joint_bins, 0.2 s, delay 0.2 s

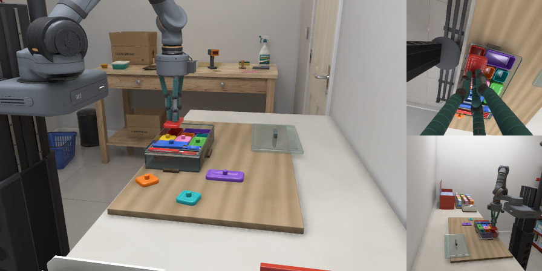R joints 44 -101 34 112 -10 40 78, 359 184 111, -1 0 -100, 52 85 -1, 11. Torso joints 863. Base. Camera 644 -830 409, -17 93 -33, 98 18 0

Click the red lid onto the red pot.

126 128 133 126 128 126 132 1 128 128 128 128
